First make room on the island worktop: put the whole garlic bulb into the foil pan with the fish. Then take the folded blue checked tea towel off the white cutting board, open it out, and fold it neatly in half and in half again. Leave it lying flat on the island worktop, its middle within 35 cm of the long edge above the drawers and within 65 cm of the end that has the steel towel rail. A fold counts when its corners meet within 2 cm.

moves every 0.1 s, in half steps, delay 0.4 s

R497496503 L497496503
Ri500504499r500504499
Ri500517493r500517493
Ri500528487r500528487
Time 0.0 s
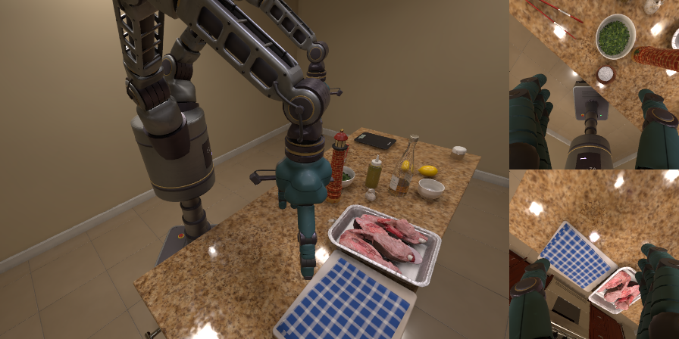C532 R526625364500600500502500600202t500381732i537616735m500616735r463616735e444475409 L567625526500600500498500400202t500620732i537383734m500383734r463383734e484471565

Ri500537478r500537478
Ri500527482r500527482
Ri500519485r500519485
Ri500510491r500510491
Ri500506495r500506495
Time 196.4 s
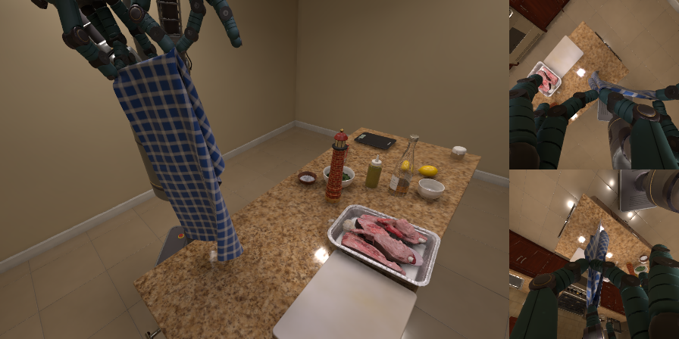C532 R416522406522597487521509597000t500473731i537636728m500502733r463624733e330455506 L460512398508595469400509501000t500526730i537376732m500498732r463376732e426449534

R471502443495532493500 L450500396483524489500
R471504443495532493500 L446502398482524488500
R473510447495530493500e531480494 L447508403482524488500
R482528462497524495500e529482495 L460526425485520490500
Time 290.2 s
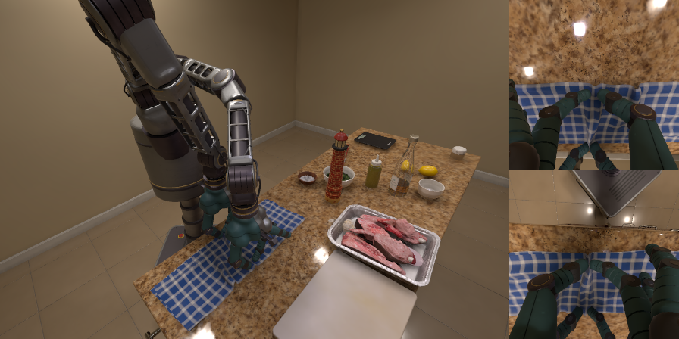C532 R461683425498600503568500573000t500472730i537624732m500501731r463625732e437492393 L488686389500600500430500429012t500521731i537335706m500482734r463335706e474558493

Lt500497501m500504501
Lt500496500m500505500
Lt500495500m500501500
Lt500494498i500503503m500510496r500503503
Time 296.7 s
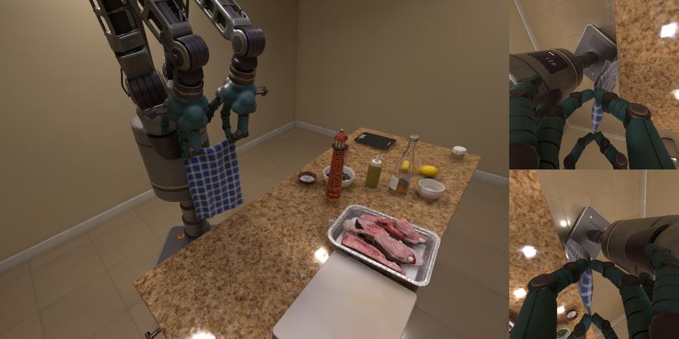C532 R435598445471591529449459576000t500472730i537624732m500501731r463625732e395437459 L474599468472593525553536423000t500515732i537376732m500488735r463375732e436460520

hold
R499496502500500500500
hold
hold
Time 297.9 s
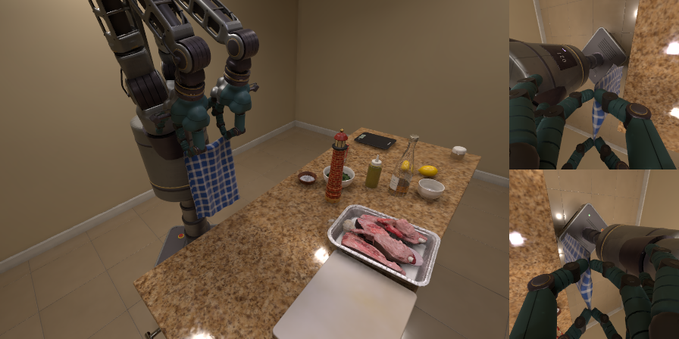C532 R435598447470590532438456565000t500472730i537624732m500501731r463625732e396437457 L469599476472591529564541434000t500514732i537375732m500488735r463375732e419461512

hold
hold
hold
hold
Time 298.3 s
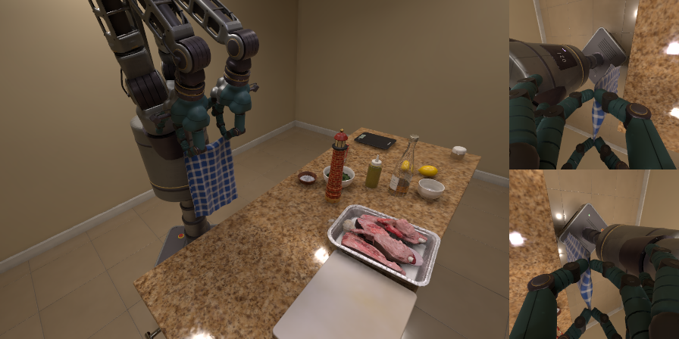C532 R435598447470590532438456565000t500472730i537624732m500501731r463625732e396437457 L469599476472591529564541434000t500514732i537375732m500488735r463375732e419462512

hold
hold
hold
hold
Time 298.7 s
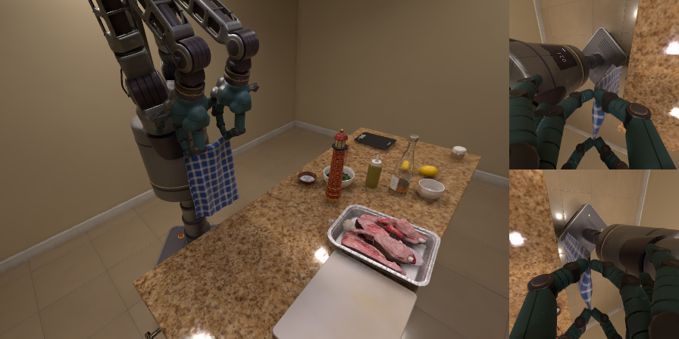C532 R435598447470590532438456565000t500472730i537624732m500501731r463625732e396437457 L469599476472591529564541434000t500514732i537375732m500488735r463375732e419462512

hold
hold
hold
hold
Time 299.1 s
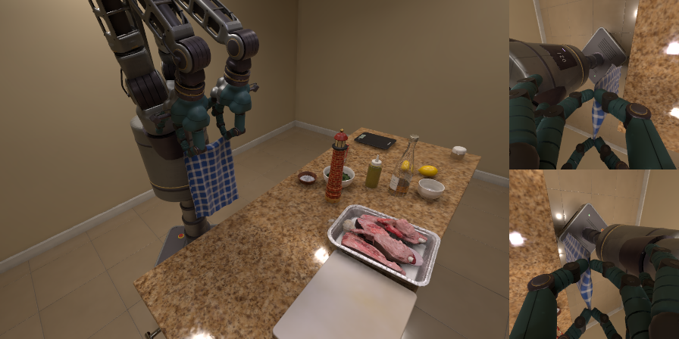C532 R435598447470590532438456565000t500472730i537624732m500501731r463625732e396437457 L469599476472591529564541434000t500514732i537375732m500488735r463375732e419462512

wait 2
R497508503 L496508505e498510486
R496522505502498501500 L496522505e493520474
R493542505 L495542503502500501500e484538453
R493556505503500503500 L495556503503500503500e477556436
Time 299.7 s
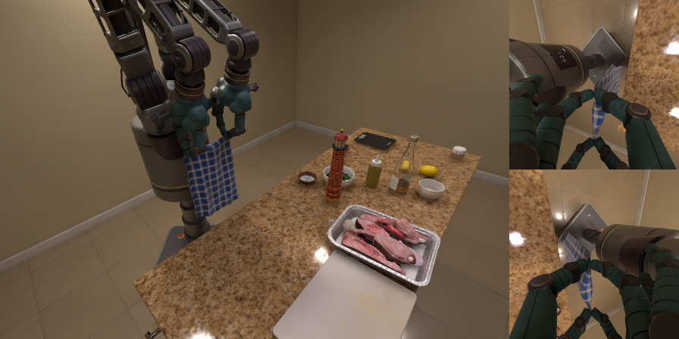C532 R435598447470590532438456565000t500472730i537624732m500501731r463625732e396437457 L469599476472591529564541434000t500514732i537375732m500488735r463375732e419462512

R496564502 L495566503503500503500e472568429
R501564498 L500566500e474568433
R512558489495500496500 L512560489498500496500e489556450
R524550476489500491500 L526550474492500491500e505538468
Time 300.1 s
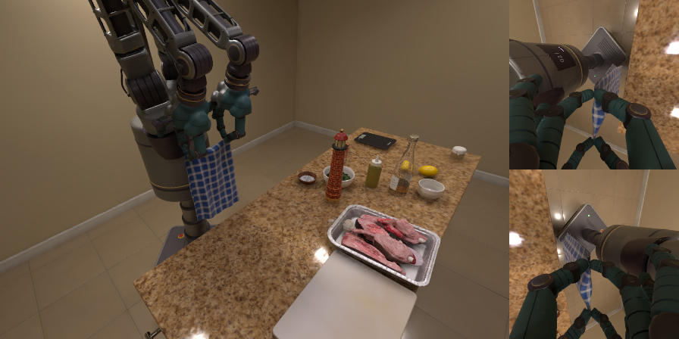C532 R435603447468589532438455564000t500473730i537624732m500501731r463625732e399439451 L469604476471591530563541435000t500514732i537375732m500488735r463375732e417465507

R539538462486500486500 L539536462487500487500e503528477
R548526454483500483500 L545524454484500485500e498524480
R550524448481500482500 L550522448484500485500e503522484
R551528446483500483500 L552528445484500485500e514524486
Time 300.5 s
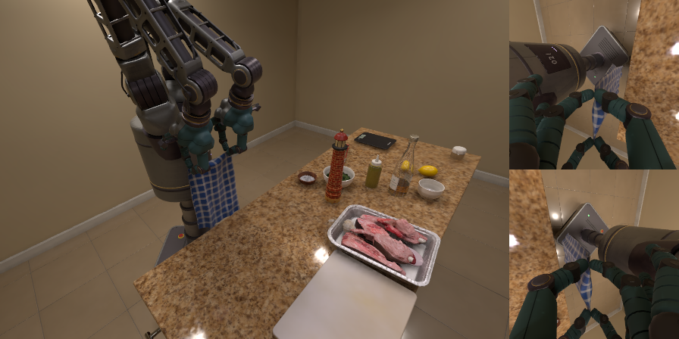C532 R436618446467588534439453564000t500473730i537624732m500501731r463625732e408446436 L470619475470590531563543435000t500514732i537376732m500488735r463375732e414478494

R554534443484500485500 L555534441486500486500e523530485
R555542441487500487500 L555542441487500487500e528538481
R558546441489500488500 L556546440488500490500e533546478
R558548441489500488500 L558548441488500490500
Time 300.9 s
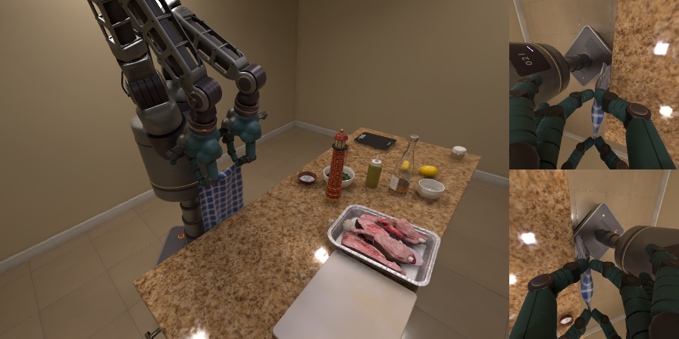C532 R446626436476594524435466568000t500472730i537624732m500501731r463625732e411449431 L480627465478595523566532432000t500514732i537376732m500488735r463375732e415484490

R555548441488500490500 L556548443488500490500
R555548441486500489500 L556548443486500489500
R555548441486500489500 L556548443487500487500
R556548443489500488500 L555548441489500488500
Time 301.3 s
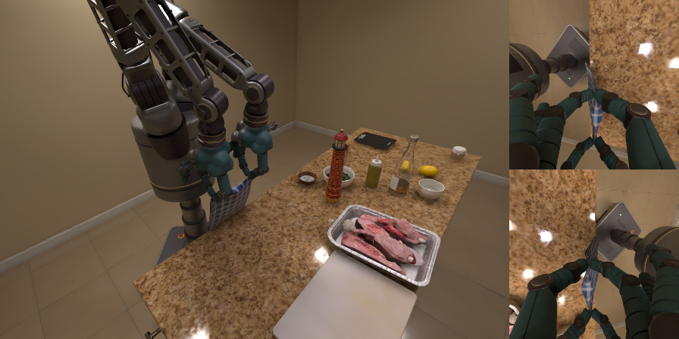C532 R458636423484597517433477570000t500472730i537624732m500501731r463625732e416455422 L492636452485598516568522430000t500515732i537376732m500488735r463375732e421493486

R556548440488500490500 L554548439488500490500
R556548440488500490500 L556548440486500489500
R556548443488500490500 L558548441486500489500
R555548441487500487500 L556548443486500489500
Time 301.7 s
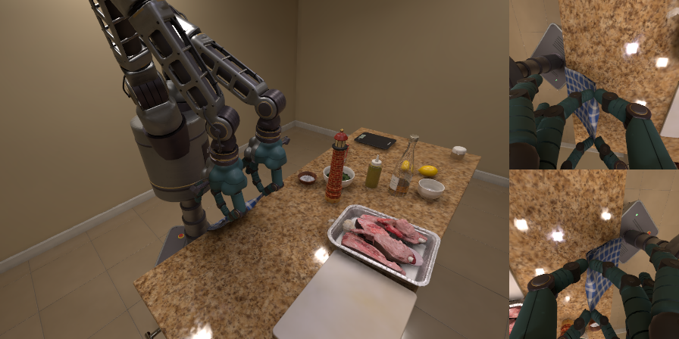C532 R471648410490599510432486571000t500472730i537624732m500501731r463625732e425464412 L505648439491599510569514429000t500515732i537376732m500488735r463375732e430504481

R552546445489500488500 L554546446488500490500
R549542449489500491500 L549544449488500490500
R539540454489500491500 L544540455489500491500
R536536462489500491500 L537536463489500491500
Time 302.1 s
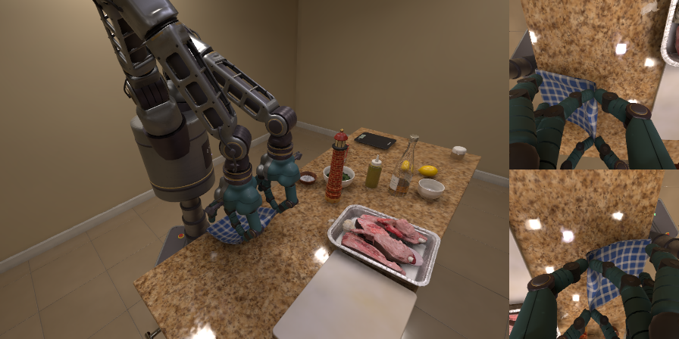C532 R483660397496600504431494572000t500472730i537624732m500501731r463625732e434475405 L518659426497600504569506428000t500515732i537376732m500488735r463375732e439518479

R529532467491500492500 L531532468491500492500
R527528473492500494500 L525530472491500492500
R523528475494498495500 L526528474491500492500
R523526475494500495500 L524528476
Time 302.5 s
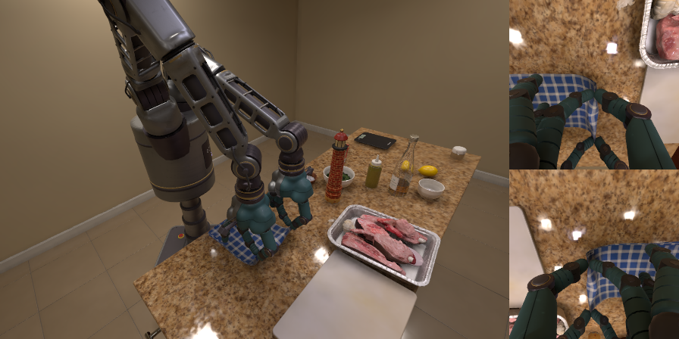C532 R494671386501600499431502572000t500472730i537624732m500501731r463625732e442485400 L529670415501600500570499428000t500515732i537376732m500489735r463375732e448533479

R516522480495500496500 L522520479494498495500
R513514484495500496500 L514516486
R507504495 L506504492495500496500
hold
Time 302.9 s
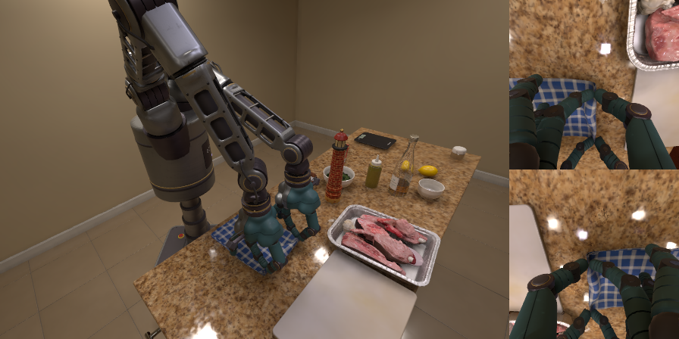C532 R501678379505600495431507572000t500472730i537624732m500501731r463625732e448492398 L535678408505600496569493428000t500515732i537376732m500489735r463375732e453544480

R497494500
hold
hold
R499498502498500499500
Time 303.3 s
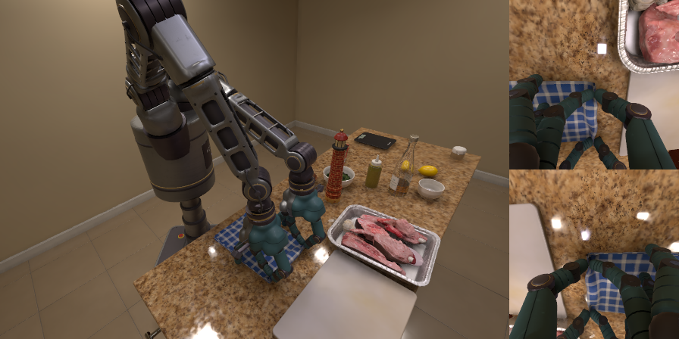C532 R504683375507600493431509572000t500472730i537624732m500501731r463625732e451496397 L539682405507600494570491429000t500515732i537376732m500489735r463375732e456552481

hold
L497494503
hold
hold
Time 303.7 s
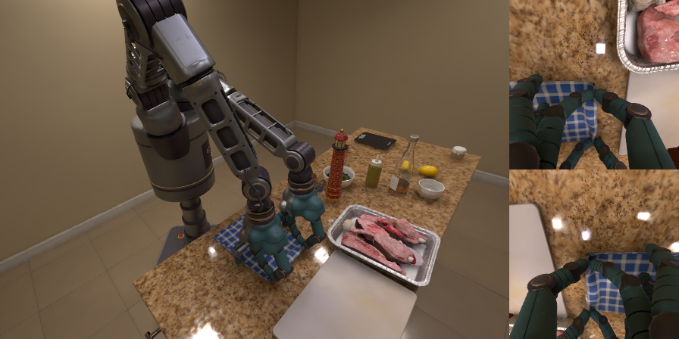C532 R504683375507600493431510572000t500472730i537624732m500501731r463625732e451495398 L539682404508599493569490429000t500515732i537376732m500489735r463375732e456551481

hold
R501496498500500503500t500511496i500504498m500486492r500503499 L502494501t500487493i500496498m500524488r500496498e511526506
R503496497502500504500t500502499i500519490m500506499r500518491 L503494500t500501497i500481490m500505495r500481490e511532506
R504496495505500504500t500491501i500529484m500529503r500528484 L501494498t500517500i500469481m500484499r500478488e509536505
R504496495505500504500t500487502i500524485m500533504r500522486 L503494497t500523501i500472482m500476501r500472483e508538506
R505488497505500504500t500487502i500521485m500531504r500520485 L500486497t500522501i500480485m500475502r500479485e511526506
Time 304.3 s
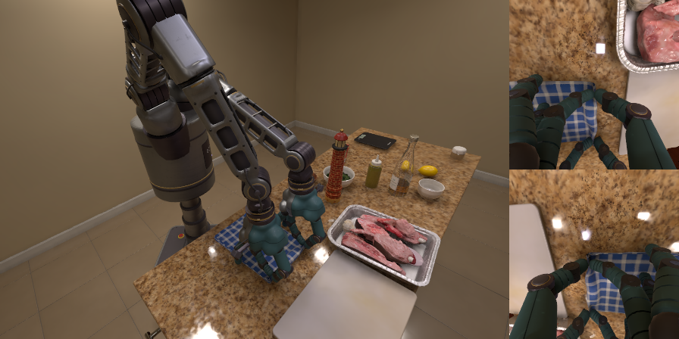C532 R504683375507600493431510572000t500472730i537624732m500501731r463625732e451495398 L539682404508599493569490429000t500515732i537376732m500489735r463375732e456551481

R503478500505500504500i500515488m500516501r500515488 L499476502t500512501i500488490m500487501r500484487e507508503
R499456502m500506500 L498458506r500493494e500486500
R493440505 L494440508t500501500i500496497r500494494e494470498
R483436517i500501499 L483428517500500503500r500494494e485456496
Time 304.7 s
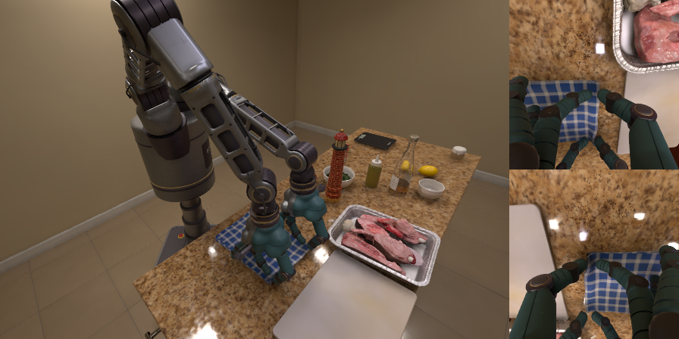C532 R505683374503600496431505572027t500467731i537650718m500523733r463649719e449498394 L540681403508599493570490429021t500526731i537348716m500477733r463352720e456555481

R467444532 L474430533e478448490
R449458544 L464440548506500505500r500496496e469442493
R434474557502500501500 L454452560509500508500r500496496
R429484563 L453458568509500508500r500496496
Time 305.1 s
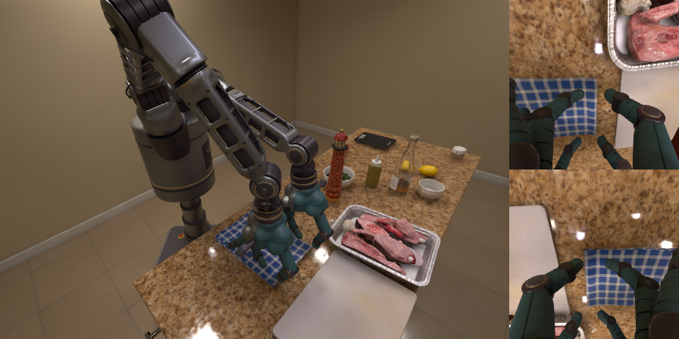C532 R506675373502600498430503572050t500460732i537664707m500538735r463664707e444495395 L541674403508599492569489429045t500538732i537336707m500465734r463340710e453549480

R426488566 L451462571511500509500r500496496e475450503
R423488567 L448464571511500509500r500496496e479448507
R423486567502500504500 L449464570512500507500r500496496e485450509
R423488567503500505500 L449464570512500510500r500491492e485460509
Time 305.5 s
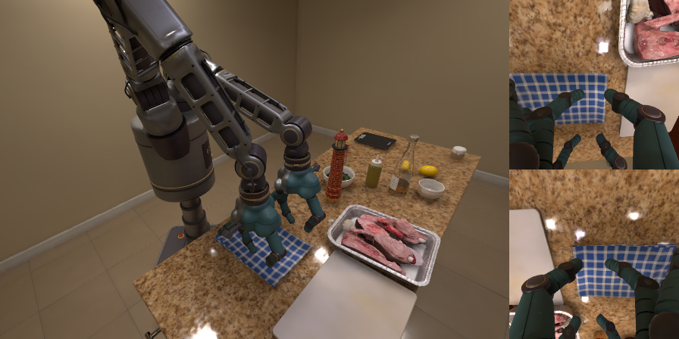C532 R496666382502600497431503572050t500459732i537664707m500538735r463664706e439483400 L533662412505600494570493429045t500538732i537336706m500465734r463342712e444532477

R425490565 L449464570512500510500e488460511
R425490565 L449464570512500510500r500491492e489458514
R427490565 L450464568511500509500r500494494
R433490561502500504500 L454466563511498509500r500494494
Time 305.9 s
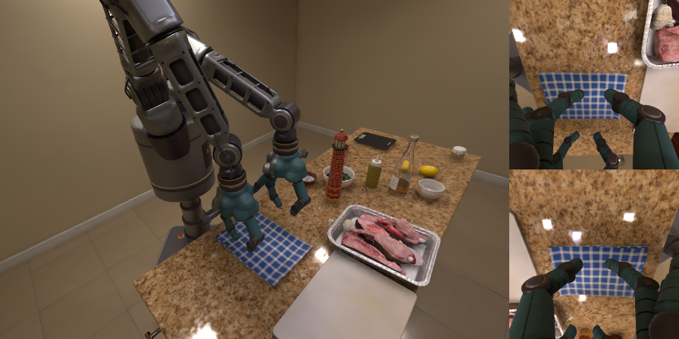C532 R480664396503600498431503572050t500459732i537664707m500538735r463664707e436473407 L523655427500600499570499428045t500538732i537336706m500465734r463345715e436515479

R439494554 L461470556511498509500e496474512
R454498538 L473480540509500508500r500494494e504488508
R472502526 L483486525r500494494e503498503
R483506517 L490494512e505508497
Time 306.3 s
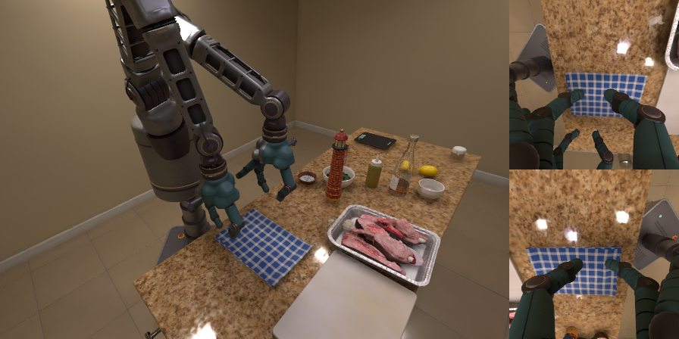C532 R465662409502600499431502572050t500459732i537664707m500538735r463664707e436466415 L511648441495600504569507428045t500538732i537336706m500465734r463340711e430502483

R490504510
hold
hold
hold
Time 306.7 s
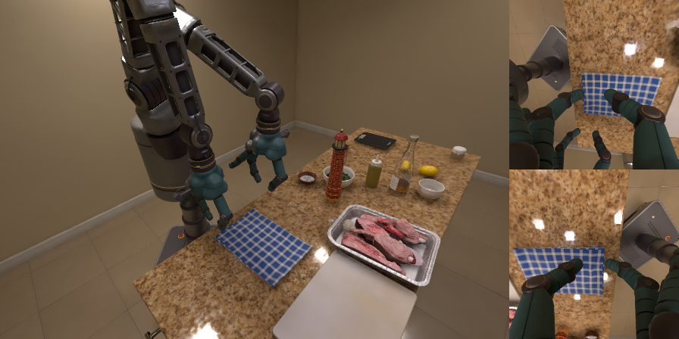C532 R456660417501600499431501572050t500459732i537664707m500538735r463664706e437463420 L505644450491599508569512429045t500538732i537336706m500465734r463341711e428496485

hold
R496500505
L499496502
hold
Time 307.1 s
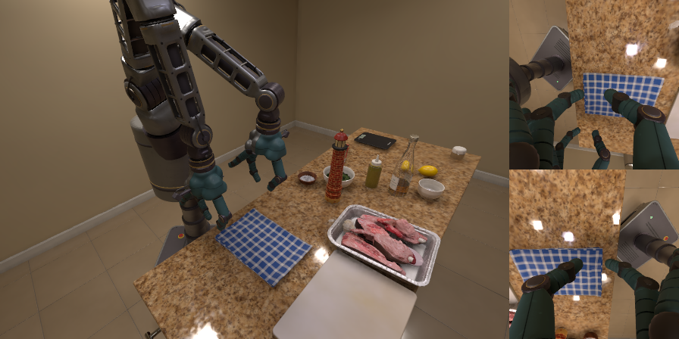C532 R455661417500600500431500572050t500459732i537664707m500538735r463664706e437463419 L505644450491599509569513429045t500538732i537336706m500465734r463341711e428496485

hold
hold
R493490502t500494500m500506500 L496494505t500506500m500494500
R487480500t500489500m500511500 L495490506502500501500t500511500m500489500
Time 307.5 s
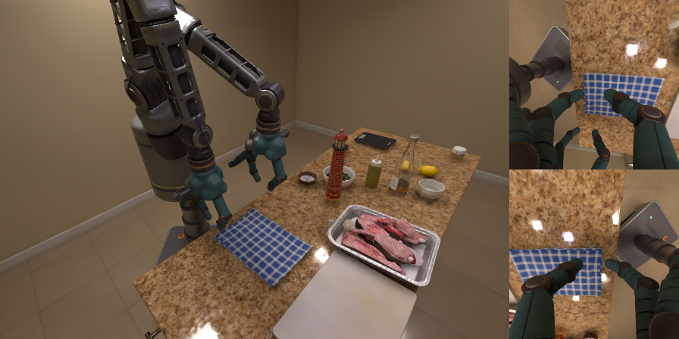C532 R455661418500600500431500572050t500459732i537664707m500538735r463664706e438464419 L505643450491599510569513429045t500538732i537336706m500465734r463341711e428496485

R478466498t500486500m500514500 L494484511t500514500m500486500
R471452495 L494480513502500501500
R466440491 L493476518502500501500
R462434493 L493476518
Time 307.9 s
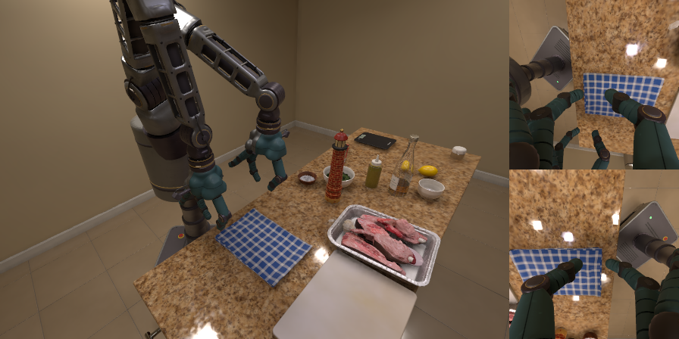C532 R454660417500600500431500572055t500457732i537664707m500541735r463664706e437463419 L505643450490599510569514429051t500541732i537336706m500462735r463341711e428496485

R465438495 L493476518502500501500
R471446495 L495478516503500503500
R481462495502500501500 L497484510
R488476496 L498492506
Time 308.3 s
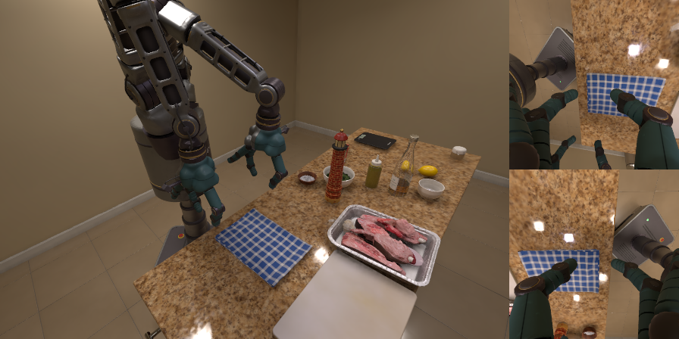C532 R449649415500600499431501572079t500445732i537664707m500552735r463664706e423455423 L504639453489599511569515429074t500552732i537336706m500450735r463341711e428494486

L499496504
hold
hold
hold
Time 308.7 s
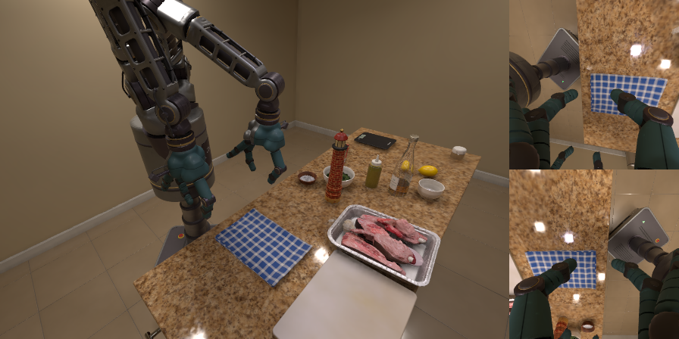C532 R443639414500600499430501572079t500445732i537664707m500553735r463664706e409448432 L503636455488599512569517429075t500553732i537336706m500450735r463341711e427492488

hold
R497496503
R497494503
L496498502
hold
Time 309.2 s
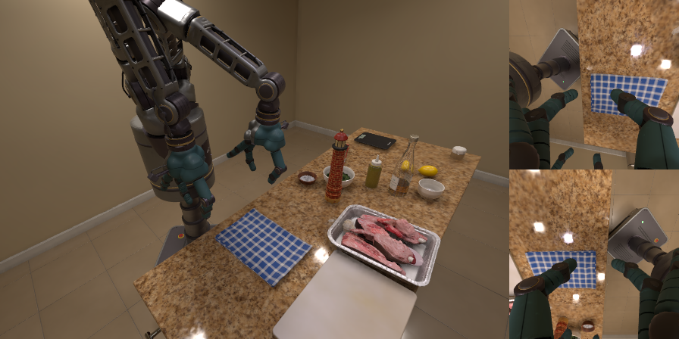C532 R443639413500600500431500572079t500445732i537664707m500553735r463664706e408447432 L503636455488599512569517429075t500553732i537336706m500450735r463341711e427491488

hold
hold
hold
hold
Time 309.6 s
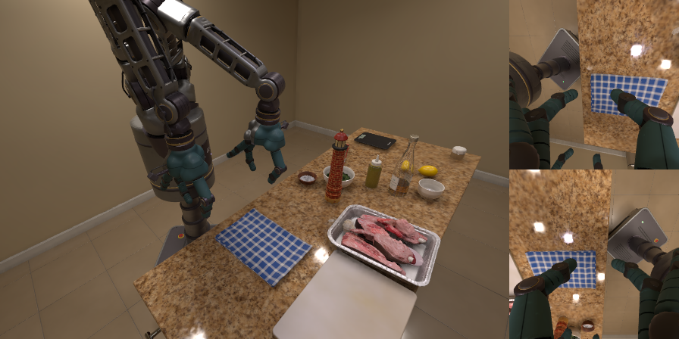C532 R443638414500600500431500572079t500445732i537664707m500553735r463664706e408447433 L503636455488599512569517429075t500553732i537336706m500450735r463341711e427491488

hold
hold
hold
hold
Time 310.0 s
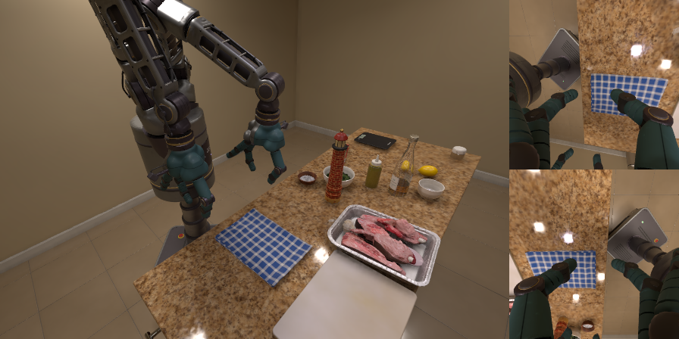C532 R443638414500600500431500572079t500445732i537664707m500553735r463664706e408447433 L503636455488599512569517429075t500553732i537336706m500450735r463341711e427491488

hold
hold
hold
hold
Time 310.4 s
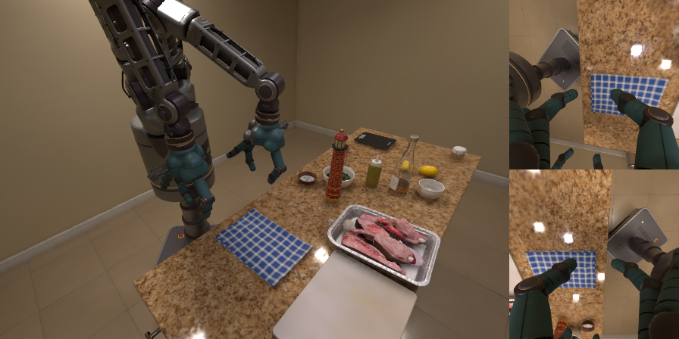C532 R443638414500600500431500572079t500445732i537664707m500553735r463664706e408447433 L503636455488599512569517429075t500553732i537336706m500450735r463341711e427491488

done
